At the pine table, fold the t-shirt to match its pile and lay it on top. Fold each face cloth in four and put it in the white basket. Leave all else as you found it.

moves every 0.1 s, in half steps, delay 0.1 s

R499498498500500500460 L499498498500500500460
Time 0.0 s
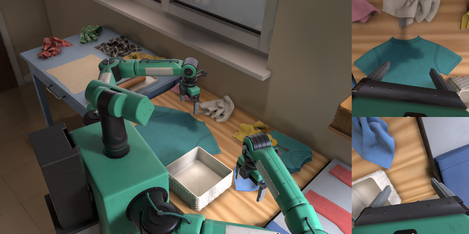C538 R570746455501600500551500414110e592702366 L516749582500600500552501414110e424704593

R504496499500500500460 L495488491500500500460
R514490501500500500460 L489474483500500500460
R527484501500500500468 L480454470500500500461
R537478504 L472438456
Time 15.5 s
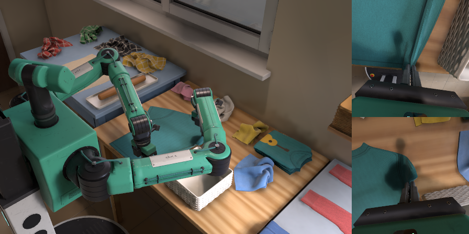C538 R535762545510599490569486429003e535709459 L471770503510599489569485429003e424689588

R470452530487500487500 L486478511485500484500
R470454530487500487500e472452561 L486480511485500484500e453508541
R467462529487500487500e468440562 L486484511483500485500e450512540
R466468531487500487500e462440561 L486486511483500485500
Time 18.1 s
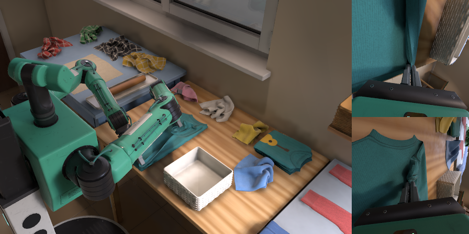C538 R507772574549571449549429449003e492703515 L466774510549571449549429449003e387718612

hold
hold
hold
hold
R494494502500500500523 L496496501500500500523
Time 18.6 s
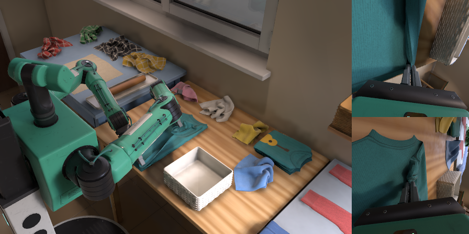C538 R507772574549571449549429449003e492703515 L466774509549571449549429449003e388718612

R488490510 L491492505
R480484516 L486486511
R476480522 L480480516e473474511
R476476522501500502500 L476476522e467462514
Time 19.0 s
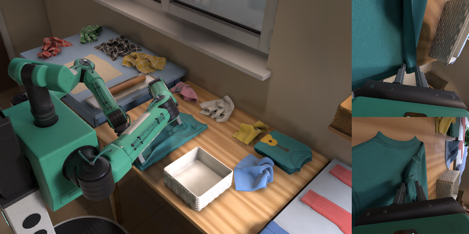C538 R504770577549571449549429449026e489703516 L464772511549571449549429449026e385717613

R478474518504500502500 L473474524503500503500e466462512
R483472514510500510500 L470470530509500508500e470448511
R483468511517500517500 L467466535513500513500
R485466507521500519500 L466462541515500516500
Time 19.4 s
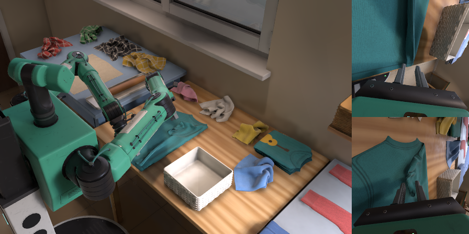C538 R500765581546575453553434446026e486701518 L458766518547574452552433447026e379708616

R485462507522500521500 L465458546515500516500
R484464503520500522500 L462458551517502515500e453430502
R487464500519502520500 L460460556517502515500
R488468492519502518500 L463464559517500517500
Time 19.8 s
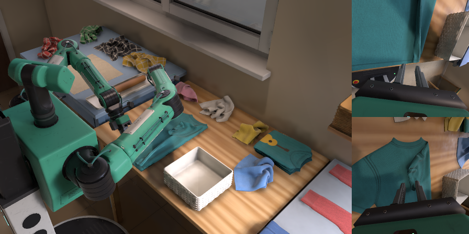C538 R497758583534587465561452438026e494694513 L450758528538584461558445440026e370694617

R489470486519500518500 L467468561518500519500
R485472476517500517500 L470470565521500519500
R481472467515500516500 L474472573521500519500e468466495
R473474457515500516500 L476474581519500520500e468470495
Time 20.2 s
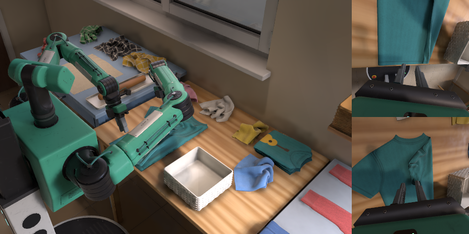C538 R494752580523595477566468432026e504690504 L443752542527592472564461434026e360685616

R468474448517500517500 L479476589519500520500e471476496
R465476438515500519500 L484476595521500519500e475482495
R465476431514502517500 L487476601522500521500e481482495
R461478423515502516500 L488480605522500521500e486486496
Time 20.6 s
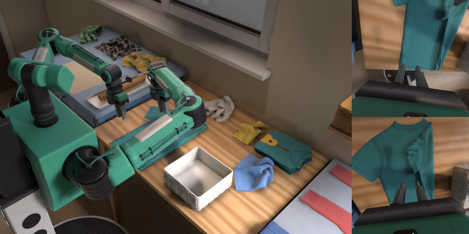C538 R487747569511599489569484429026e515686491 L439747561514598485568480430026e353679616

R461480421515500516500 L489482604521500519500e492488496
R468484428511500514500 L493484590518500516500e496490498
R476488445509500511500 L496490568513500513500e502492499
R486494470 L497496538508500507500
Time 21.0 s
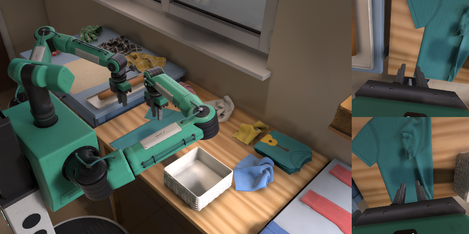C538 R480743554502600499569498428026e525685476 L437743581502600498569497428026e350676615

R496498488
R497500497498500501500
hold
hold
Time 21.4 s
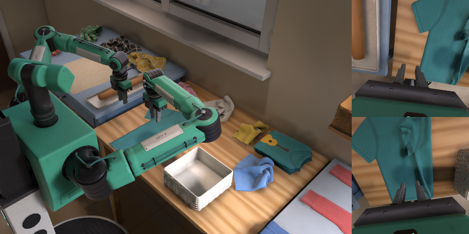C538 R479743552500600500570500428026e527686473 L437743584500600500570500428026e350676615

hold
R518506506500500500474
R537518514
R558530520
R570536526
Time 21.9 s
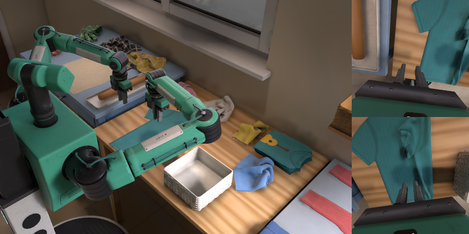C538 R482745554500600500570500428006e528687473 L437743584500600500570500428026e350676614

R574538528
R568538527e501520504 L499498498
R561538525
R556536521
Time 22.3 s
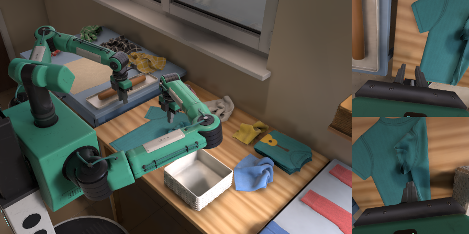C538 R497753559499600499569500428000e529692473 L437743584500600500570500428026e350676614

R549534519
R541534518
R531532516
R524532514
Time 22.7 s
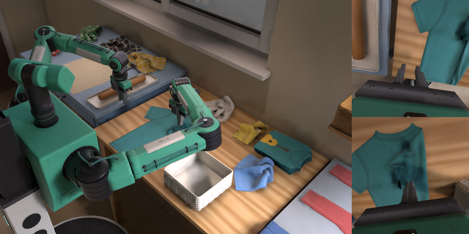C538 R508761564500600500570500428000e529697474 L437743585500600500570500428026e350676614

R519534513
R516536513
R513536510
R511532507
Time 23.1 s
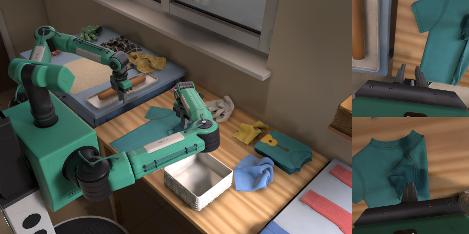C538 R512768567500600500570500428000e528702477 L437743585500600500570500428026e350676614

R508526507
R504518505
R498510504
R494502505
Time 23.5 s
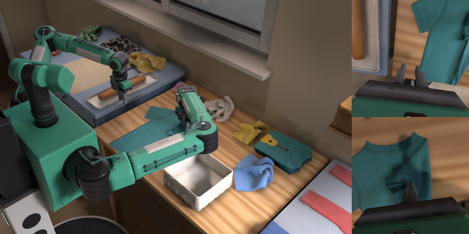C538 R514775569500600500569500428000e527705478 L437743585500600500570500428026e350676614

R488498510
R481498515
R478498520
R475498523
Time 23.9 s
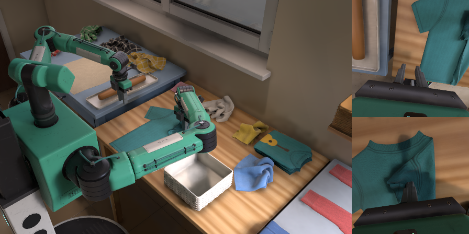C538 R512775572500600500569500428000e525706481 L437743585500600500570500428026e350676614

R476498522
R478498520
R480498519
R478498518
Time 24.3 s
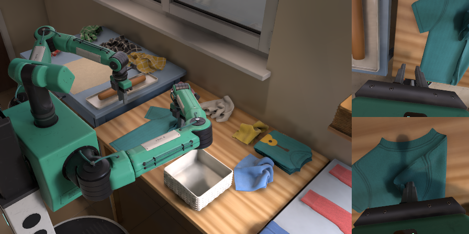C538 R507775577500600500569500428000e522706486 L437743585500600500570500428026e350676614

R486498511
hold
hold
hold
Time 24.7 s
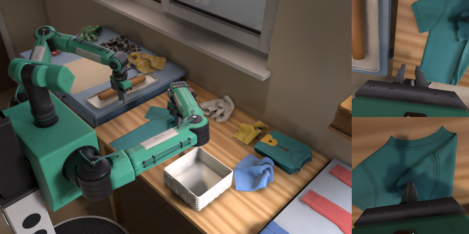C538 R504775580500600500569500428000e520706489 L437743585500600500570500428026e350676614

R491498505
R481498515
R478498520
R481498518
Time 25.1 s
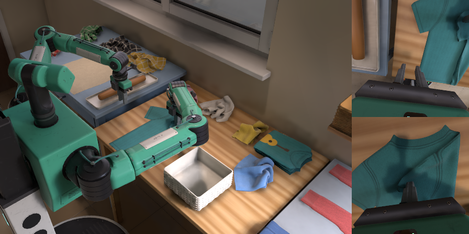C538 R503775581500600500569500428000e519706491 L437743585500600500570500428026e350676614

R483498514
R488494510
R487482503
R486468496
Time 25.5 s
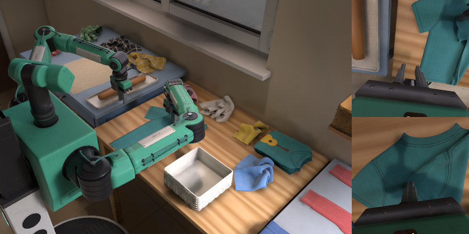C538 R499775585500600500569500428000e516707495 L437743585500600500570500428026e350676614

R484454490
R482448484
R478456479
R477470475
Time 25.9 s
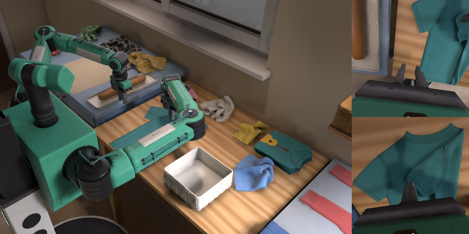C538 R496767584500600500569500428000e516702493 L437743585500600500570500428026e350676614

R478480469
R480484462e513482481
R479484458e515482477
R479482452
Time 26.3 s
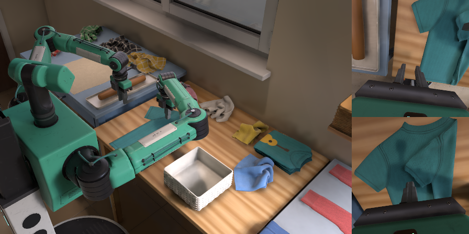C538 R491762578500600500569500428000e519698490 L437743585500600500570500428026e350676614

R477484446
R479486442
R478488435
R479488430
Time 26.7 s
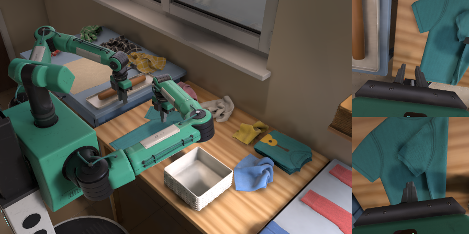C538 R486759568500600500570500428000e523695483 L437743585500600500570500428026e350676614

R478488425
R477490421
R476490414
R477492408
